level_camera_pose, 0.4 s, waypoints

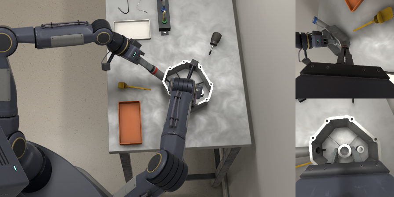R 126 1629 697, 13 91 40, 95 0 -30, 41. L -13 1561 752, 67 71 -22, -49 65 58, 4. Camera 2459, -1 93 37, 100 1 0
R532907424513591540595500470041 L497890438567571478451565558004

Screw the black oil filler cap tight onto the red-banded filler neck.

R532907424512591540596500471026 L497891438568571479451565558033
